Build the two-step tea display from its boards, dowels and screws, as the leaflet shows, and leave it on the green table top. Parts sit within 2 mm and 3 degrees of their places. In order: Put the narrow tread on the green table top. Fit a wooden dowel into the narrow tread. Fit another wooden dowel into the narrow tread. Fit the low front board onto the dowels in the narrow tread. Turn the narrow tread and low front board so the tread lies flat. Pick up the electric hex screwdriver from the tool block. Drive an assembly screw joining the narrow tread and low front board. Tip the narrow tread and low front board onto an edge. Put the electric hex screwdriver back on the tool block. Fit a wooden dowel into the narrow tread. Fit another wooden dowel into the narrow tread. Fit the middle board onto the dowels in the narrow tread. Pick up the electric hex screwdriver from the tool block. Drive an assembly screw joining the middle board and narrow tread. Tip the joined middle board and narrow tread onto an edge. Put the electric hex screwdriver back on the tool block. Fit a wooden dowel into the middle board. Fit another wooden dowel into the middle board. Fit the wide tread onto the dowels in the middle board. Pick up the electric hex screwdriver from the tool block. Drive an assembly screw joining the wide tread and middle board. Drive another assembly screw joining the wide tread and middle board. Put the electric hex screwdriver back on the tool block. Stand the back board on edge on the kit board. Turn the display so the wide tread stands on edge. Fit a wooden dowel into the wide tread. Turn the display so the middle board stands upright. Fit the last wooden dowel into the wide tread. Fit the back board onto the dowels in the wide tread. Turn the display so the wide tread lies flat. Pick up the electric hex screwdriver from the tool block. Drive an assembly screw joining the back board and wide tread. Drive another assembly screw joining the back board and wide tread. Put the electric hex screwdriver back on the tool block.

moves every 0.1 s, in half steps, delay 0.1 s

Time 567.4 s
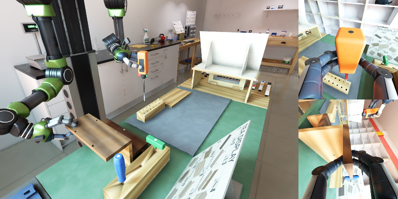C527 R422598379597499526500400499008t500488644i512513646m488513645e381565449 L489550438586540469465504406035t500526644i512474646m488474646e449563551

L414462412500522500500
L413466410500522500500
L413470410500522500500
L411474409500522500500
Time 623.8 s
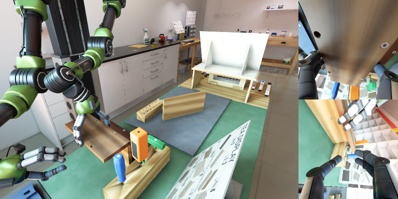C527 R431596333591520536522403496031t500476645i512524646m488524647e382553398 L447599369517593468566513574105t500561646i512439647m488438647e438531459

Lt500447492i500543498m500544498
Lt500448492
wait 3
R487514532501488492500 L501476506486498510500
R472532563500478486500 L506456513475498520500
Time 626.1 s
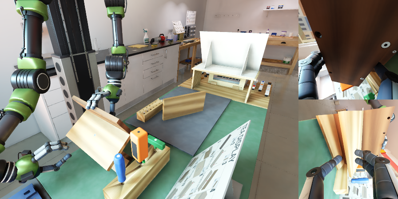C527 R420609356580500560500400500031t500476645i512524646m488524647e379555402 L452582377472537411526592530103t500561645i512441648m488440647e452562506

L507526517465498527500
L507532517465498527500
L508538515467498527500
L508540515468498525500
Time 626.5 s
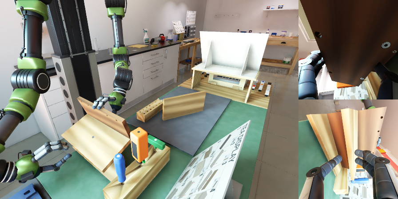C527 R420609356580500560500400500031t500476645i512524646m488524647e379555402 L453588379468513406510599511103t500562645i512442648m488441647e452564515

L506542513470498524500
L506540513474498522500
L504526511481498515500
L503510507
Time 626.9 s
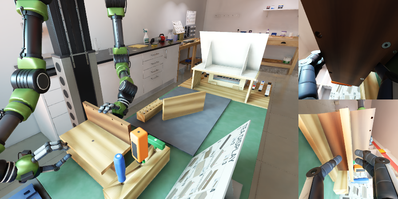C527 R420609356580500560500400500031t500476645i512524646m488524647e379555402 L454595381469492405495600493103t500562645i512442648m488441647e452564517

hold
hold
hold
R518498517
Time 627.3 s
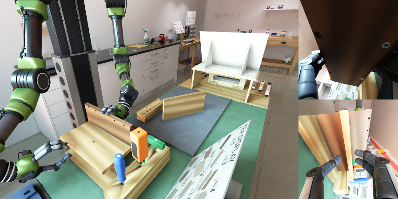C527 R420609356580500560500400500031t500476645i512524646m488524647e379555402 L455597382470488406492599490103t500562645i512442648m488441647e452564517

R536496530
R549496540498500498500
R549496538
R543498535
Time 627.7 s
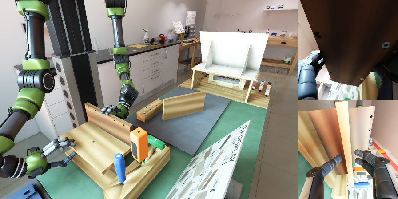C527 R426609361580500560500400500031t500476645i512524646m488524647e380558407 L455597382469488406492599490103t500562645i512442648m488440647e452564517

R536498530
R521498519
R510498512
R501498504500500500500
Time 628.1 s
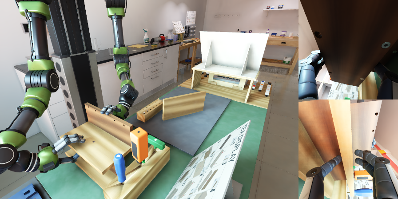C527 R432609365580500560500400500031t500476645i512524646m488524647e382560412 L455597382469488406492599490103t500562645i512442648m488440647e452564517

Rt500504500i500496500m500495500 Lt500445493i500538498m500540498
Ri500495500
Rt500504500m500494500
Rt500504500i500495500m500494500
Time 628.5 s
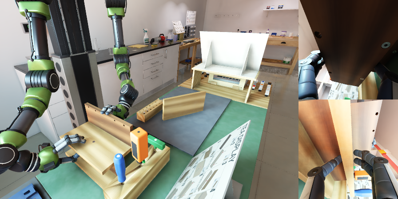C527 R432609365580500560500400500024t500479645i512520646m488520647e382560413 L455597381469488406492599490103t500561645i512441648m488440647e452564517

Rt500504500i500495500m500494500
Rt500504500i500495500m500494500
Rt500504500i500495500m500497499
Rt500504500i500495500m500499499
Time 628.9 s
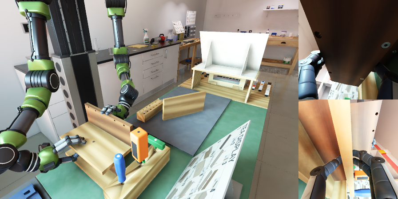C527 R432609365580500560500400500015t500484645i512515647m488515647e382560413 L455597381469488406492599490103t500561645i512441648m488440647e452564517

Rt500504500i500501500m500500499
Rt500507497i500493497m500492497
Rt500523488i500480491m500478491
Rt500535475i500468482m500467482
Rt500538472i500465480m500465480
hold
Rt500536473
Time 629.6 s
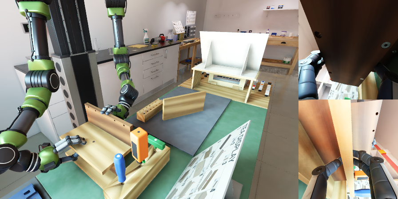C527 R432609366580500560499400500008t500488644i512513646m488513646e382560413 L455597381469488406492599490103t500561645i512441648m488440647e452564517

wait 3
L499500504t500471501i500519501m500520501
Lt500499500i500500501m500500501
Lt500502500i500499500m500499500
Lt500503500i500498500m500498500
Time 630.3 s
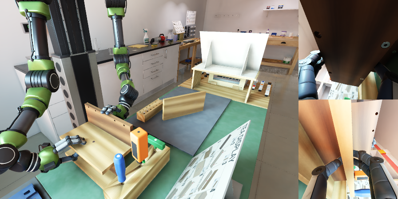C527 R432609366580500560499400500008t500488644i512513646m488513646e382560413 L455597382469487406492599489108t500563645i512439648m488438647e452564517

Lt500503500i500498500m500497500
Lt500508500i500492500m500492500
Li500491500m500492500
Lt500505501i500494500m500496500
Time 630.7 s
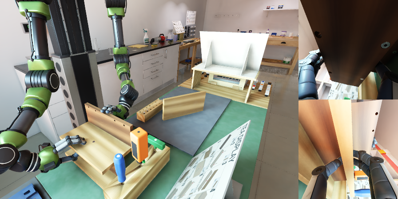C527 R432609366580500560499400500008t500488644i512513646m488513646e382560413 L455597382470487406492599489120t500570645i512433648m488432647e452564517

Li500498500m500499500
Li500500499
Lt500499500
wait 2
Li500499500
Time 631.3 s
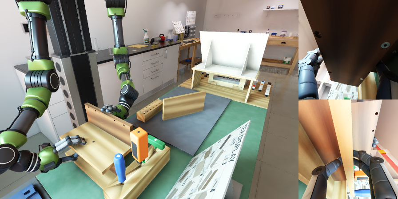C527 R432609366580500560499400500008t500488644i512513646m488513646e382560413 L454597382470487406491599489125t500572645i512429647m488429647e452564517

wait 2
L505500521
L516506555
L530504583505502497500
L544492598509504491500
R503494507493500505500 L556476598516508486500
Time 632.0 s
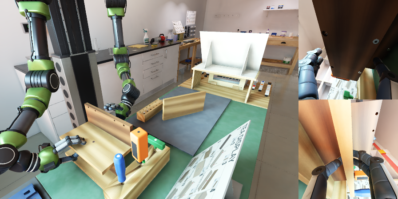C527 R432609366580499560499400500008t500488644i512513646m488513646e382560413 L457598389469488406492599490125t500572645i512429647m488429647e451565523

R510490514484500514500 L564466595523510479500
R515486523475500520500 L569462590528512476500
R518486527470500524500 L571462588528514474500
R520488529468500523500 L572468586530514474500t500492500i500509500m500507500
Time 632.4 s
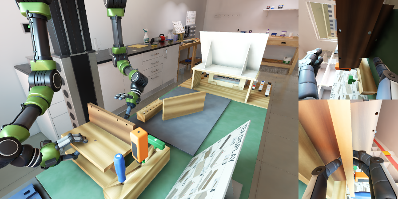C527 R434608367580510560506401508008t500488644i512513646m488513646e383562419 L468594406463504407503600503126t500572645i512429647m488429647e447565533

R520488527468500523500 L570472586530514474500t500488500i500512500m500511499
R518490527468500523500 L566478583531514472500t500488500i500511500m500510499
R518492527470502524500 L565482579531514472500t500489500i500511500m500510500
R520492527470502524500t500535476i500467480m500463478 L563488576533514473500t500489500i500511500m500512500
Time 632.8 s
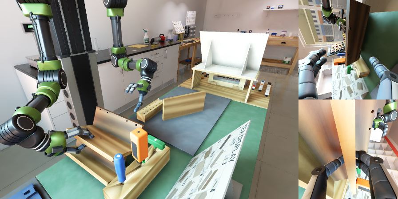C527 R438607372576533556521406528008t500489643i512512646m488514647e383564431 L480589422458527413520596521104t500561646i512440647m488440647e446565533

R520492529470502524500t500531480i500464477m500460475 L561492576532514475500t500489500i500511500m500512500
R521494532470500522500i500462475 L559496574532514475500t500489500i500511500m500511500
R521496532470500522500 L558498572531514472500t500489500i500511500m500512500
R520494529470500522500 L556500569531514472500t500489500i500512500m500512500
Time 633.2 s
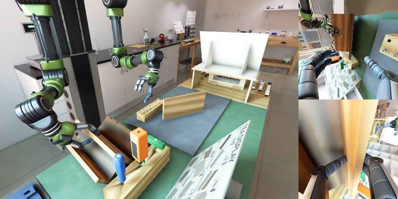C527 R442608378569557545537419547007t500490641i512515648m488514648e380565443 L493588437458553426540584538074t500546646i512455647m488454647e449565529

R518496527470500524500 L552504567533514473500t500488500i500512500m500512500
R518496527470498524500m500463477 L551506562533514473500t500488500i500512500m500512500
R520496529472498524500 L550508558533514473500t500488500i500512500m500512500
R521496534472498524500 L548512558533514473500t500487500i500512500m500512500
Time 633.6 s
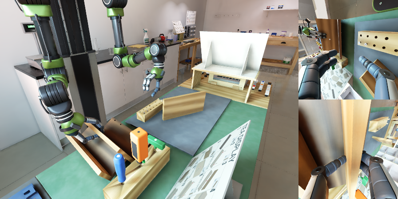C527 R445607381559574532548436561007t500489642i512514647m488513647e377565449 L502590449463572442556567548046t500532646i512469647m488469647e452565527

R523496536472498524500 L544516553533514473500t500487500i500513500m500513500
R523494538470498524500 L543520551533514473500t500497500i500502500m500502500
R521494538470498526500 L539524548531514472500t500487495i500510497m500510497
R521494538472498526500 L535528546530514474500t500496500i500504500m500504500
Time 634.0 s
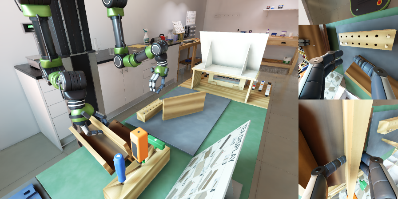C527 R449605385549585518555454570007t500489642i512514647m488513647e374564451 L510593458471586458569549553023t500520646i512480647m488480647e454565526

R519492537472498526500 L530532543531514472500t500489496i500509497m500509497
R519492537470498526500 L526536538533514473500t500477488i500520492m500519492
R521492536470500524500 L521542532533514473500t500497499i500503499m500503499
R521492534470500522500 L520548527531514472500t500491496i500509497m500509497
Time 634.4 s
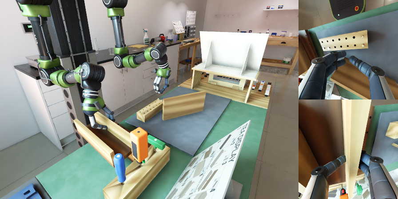C527 R453604391534594501560477576008t500488643i512514647m488513647e372565449 L517599466483596478580526554000t500506641i512490643m488491643e452565526

R521492532473500520500 L515556523531514472500t500514507i500492505m500492505
R520492529475498520500t500535477m500466478 L510548516524510477500i500493504
R520494529477498521500 L505528509514506486500
R517494523479498515500t500537476i500465478m500468480
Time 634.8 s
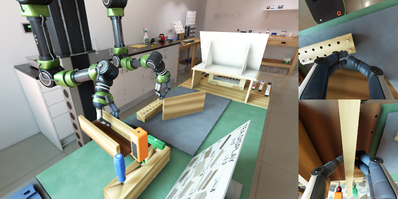C527 R456604396521596484562499578008t500487644i512512646m488511646e374565445 L520608470498600498587503550005t500511644i512489646m488489646e451565528

hold
Li500499500m500499500
R497494504t500538474i500467479m500469481
hold
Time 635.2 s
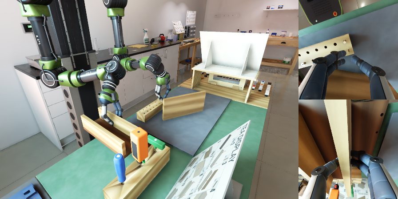C527 R458604398515596476562510578008t500486645i512512645m488510645e377565444 L521610471500600500587500549013t500516646i512486647m488486647e450565528

hold
hold
L498500502
R496496501 L498502502
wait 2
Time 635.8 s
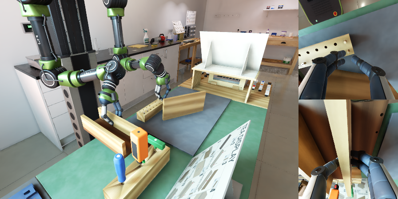C527 R458604398515596476562509578008t500486645i512512645m488510645e377565444 L520610471500600500587500549013t500516646i512486647m488485647e450565528

hold
Rt500537476i500468481m500471483 L498510502
Rt500532481i500472484m500475486 L498520502
Rt500527485i500476487m500479489 L498528502
Rt500522489i500480490m500483492 L498526502t500496500i500505500m500505500
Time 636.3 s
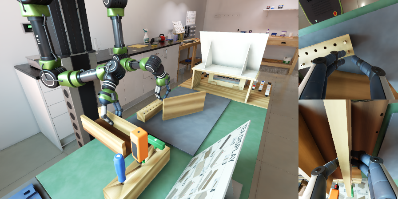C527 R458604398515596476562509578008t500486645i512512645m488510645e377565444 L520612471500600500587500549013t500516646i512486647m488485647e450565528

R496496501505500497500t500516493i500485493m500488495 L498518502t500495500m500506500
R496498499511500492500t500511496i500490495m500493497 Lt500495500i500506500m500506500
R494498499516498486500t500508498i500492497m500495499 Lt500495500i500506500m500506500
R496498499517498484500t500507498i500493497m500496499 Lt500495500i500506500m500506500
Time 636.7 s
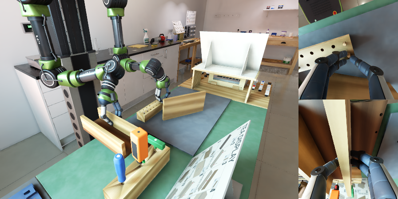C527 R458604398518596481562504578010t500484645i512512645m488511646e376565445 L520615471500600500587500549003t500511646i512491647m488491647e450565529

R496498499517500484500i500494498m500496499 Lt500498499i500502499m500502499
R496500499519500485500t500506498i500495498m500496498 Lt500496497i500504497m500502498
R496500499519500485500m500497498 Lt500495497i500504497m500502498
R498500500519500485500 Lt500494498i500506498m500503499
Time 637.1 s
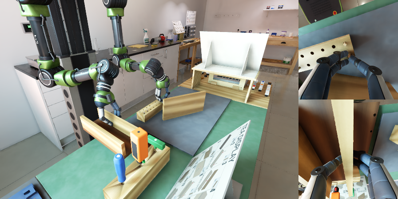C527 R457604398527596490562491578011t500484646i512512646m488512647e374565446 L520615471500600500587500549000t500510645i512492647m488495646e450565529

R496500499519500485500i500496498
R496500499519500485500t500505499 Lt500496499
R496498499517500484500
R498498500517500484500i500496499
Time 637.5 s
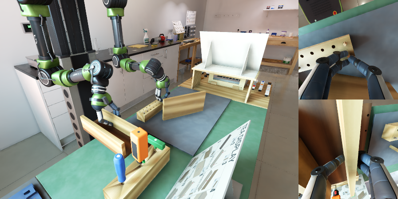C527 R457604398536593501560476576012t500484645i512513646m488513646e372565448 L520615471500600500587500549000t500508645i512491647m488497645e450565529

R498500500517500484500
R498500500517500484500
R498500502512500490500
hold
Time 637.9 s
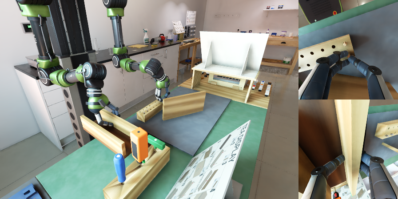C527 R457604398544589511557463573013t500484646i512513646m488514647e371564449 L520615471500600500587500549000t500508645i512491647m488497645e450565529

hold
hold
hold
L500488502
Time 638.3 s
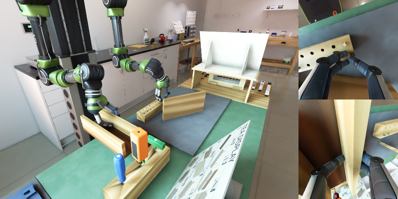C527 R457604398546588513556460572013t500484646i512513646m488514647e370564450 L520615471500600500587500549000t500508645i512491647m488497645e450565529

L500478502
L498468502
L492464499500502502500
L469446491500514502500
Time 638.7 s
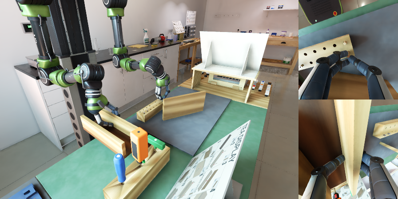C527 R457604398546588513556460572013t500484646i512513646m488515647e370564450 L520612471500600500587500549000t500508645i512491647m488497645e450565528

L444428479499526504500
L431424463501536504500i500507497
L429434447501542506500
L440454430501544506500
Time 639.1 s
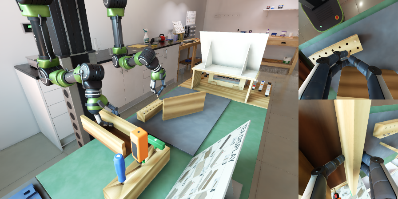C527 R457604398546588513556460572013t500484646i512513646m488515647e370564450 L511600466498600500594501534000t500508645i512491647m488497645e449565530

L450472415501544506500
L458486403501544506500
L464498393499544506500
L467508386499544506500
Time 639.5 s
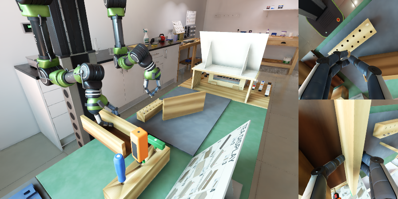C527 R457604398546588513556460572013t500484646i512513646m488515647e371564450 L502595450495600503600504507000t500508645i512491647m488497645e452565523

L472516382497544504500
L476522381497542504500
L482530382497538504500
L488540383497536504500
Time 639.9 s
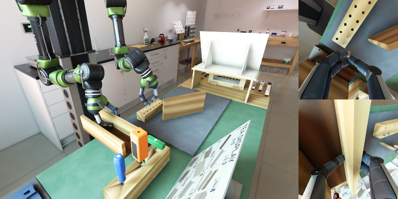C527 R457604398546588513556460572013t500484646i512513646m488515647e370564450 L497598428494600504598507480000t500508645i512491647m488497645e455563511

L498550384495532503500
L505558387496530501500
L512564393496526501500
L518568396496524501500
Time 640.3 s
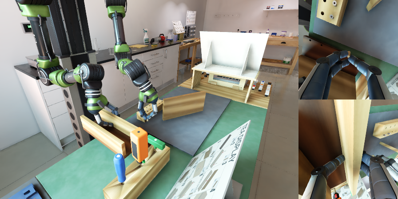C527 R457604397546588513556460572013t500484646i512513646m488515647e370564450 L496607407493600505591509460000t500508645i512491647m488497645e459558496

L521566406496522501500
L516544438
L510520473
hold
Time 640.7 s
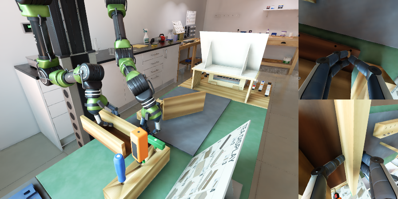C527 R457604397546588513556460572013t500484646i512513646m488515647e370564450 L499618392492600506586510450000t500508645i512491647m488497645e463550481

Rt500506498i500496499
L501500504498500500500
hold
hold
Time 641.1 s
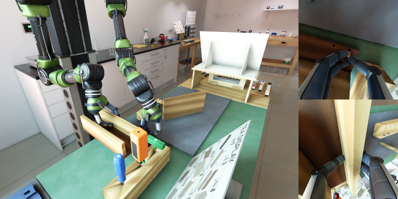C527 R457604398546588513556460572013t500484646i512513647m488515647e370564450 L500618392493600504586509450000t500508645i512491647m488497645e464549480

hold
L500508502505500497500
L500516500509500493500
L500520500
L500518500
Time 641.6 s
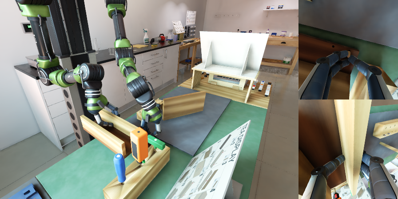C527 R457604397546588513556460572013t500484646i512514647m488515647e370564450 L500620391495600508586508450000t500508645i512491647m488497645e464547477

L500510502t500497499i500508497
L500504502500500500500
hold
Li500506498
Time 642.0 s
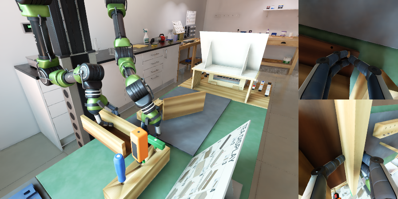C527 R457604398546588513556460572013t500485645i512514647m488515647e370564450 L500622391495600509586508450000t500508645i512491647m488497645e464547477

Lt500499500i500502499
Lt500501500i500499500m500499500
Lt500502500i500498500m500497500
Lt500504500i500497500m500496500
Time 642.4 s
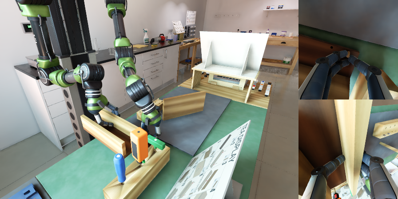C527 R457604398546588513556460572013t500485645i512514647m488515647e370564450 L500622391495600509586508450000t500508645i512489648m488497645e464547477

L499498504t500505500i500497499m500495500
Lt500505500i500496499m500492501
Li500498499m500493501
Lt500502500i500499500
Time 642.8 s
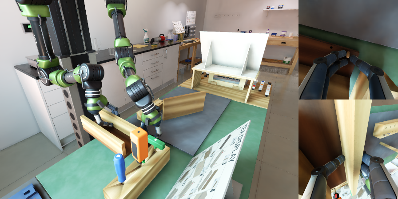C527 R457604397546588513556460572013t500485645i512514647m488515647e370564450 L500622391495600509586508450007t500513645i512486647m488491645e464547477

Lm500497500
L500496502m500498500
L499486504498500498500
L497474506497500495500
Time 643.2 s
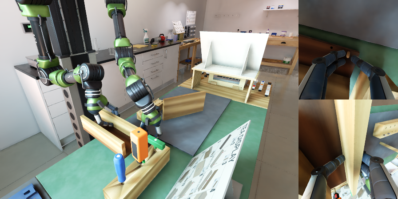C527 R457604397546588513556460572013t500485645i512514647m488515647e370564450 L500622391495600509586508450012t500515645i512485647m488486646e464547477

L492476513490500488500
L487482518483502481500
L482492524479502479500
L483492520477502478500
